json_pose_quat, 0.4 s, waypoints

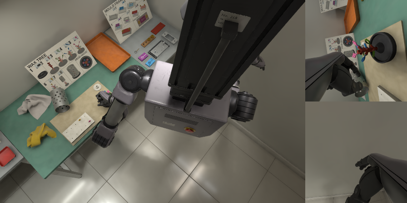R 584 -423 273, 6 -1 -100, 56 -83 4, 96, tips 15 -12 123, 26 105 124, 5 106 125, -16 106 122, -40 102 103. L 89 513 136, -46 65 -61, -85 -52 9, 6, tips 15 -32 125, 22 -61 126, 5 -44 74, -11 -40 66, -27 -38 59. Base. Camera -347 65 1432, 39 7 -92, 27 -96 4
{"right": {"position": [0.584, -0.423, 0.273], "rotation": [0.014, 0.956, 0.292, 0.028], "gripper": 0.096, "thumb": [0.015, -0.012, 0.123], "index": [0.026, 0.105, 0.124], "middle": [0.005, 0.106, 0.125], "ring": [-0.016, 0.106, 0.122], "little": [-0.040, 0.102, 0.103]}, "left": {"position": [0.089, 0.513, 0.136], "rotation": [0.181, -0.774, 0.453, 0.403], "gripper": 0.006, "thumb": [0.015, -0.032, 0.125], "index": [0.022, -0.061, 0.126], "middle": [0.005, -0.044, 0.074], "ring": [-0.011, -0.040, 0.066], "little": [-0.027, -0.038, 0.059]}, "base": [0.000, 0.000, 0.000]}

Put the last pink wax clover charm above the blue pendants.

{"left": {"position": [0.027, 0.538, 0.103], "rotation": [0.186, -0.866, 0.255, 0.387], "index": [0.021, -0.061, 0.126], "middle": [0.005, -0.044, 0.073], "little": [-0.027, -0.037, 0.059]}}
